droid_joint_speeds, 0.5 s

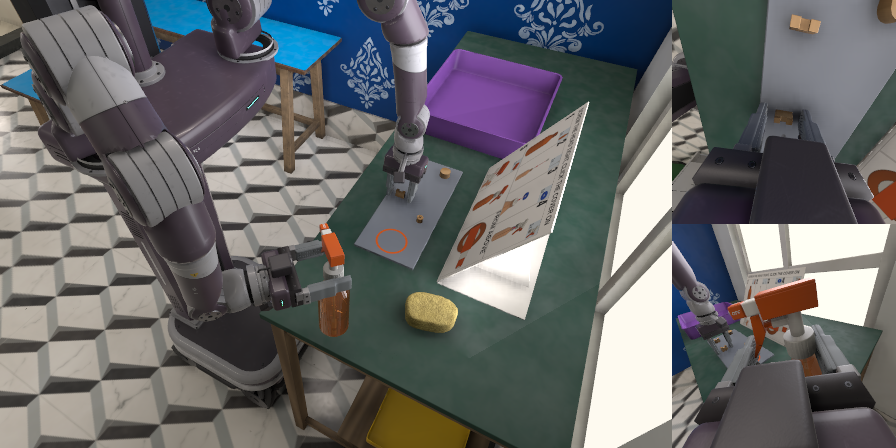R joints 22 50 63 77 -68 -93 -11, 446 -120 194, 70 72 -1, 72 -70 4, 76. L joints 11 56 36 77 0 11 79, 425 261 23, -1 0 -100, 100 0 -1, 46. Torso joints 817. Base. Camera 656 -504 814, -31 57 -76, 88 48 0

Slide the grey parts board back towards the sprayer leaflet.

[-0.59, -0.01, -0.03, 0.02, 0.39, -0.06, 0.12, 0.22, 0.00, -0.23, 0.01, 0.17, 0.00, 0.05, 0.00, 0.51, 0.000, 0.000, 0.000, 0.000]
